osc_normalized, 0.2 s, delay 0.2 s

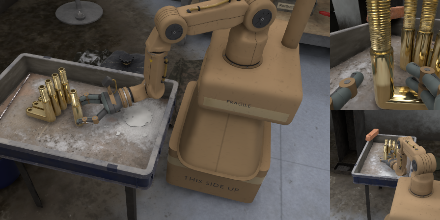R 319 -422 52, 59 -80 -13, -81 -59 0, 50, tips 0 -33 122, 10 31 123, -10 31 123. Camera 873 -59 703, -69 -14 -71, -25 97 5

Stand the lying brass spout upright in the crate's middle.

[-0.033, 0.035, 0.145, 0.000, 0.000, 0.000, 0.04, 0.000, 0.000, 0.000, 0.000, 0.000, 0.000, 0.000, 0.000, 0.000]
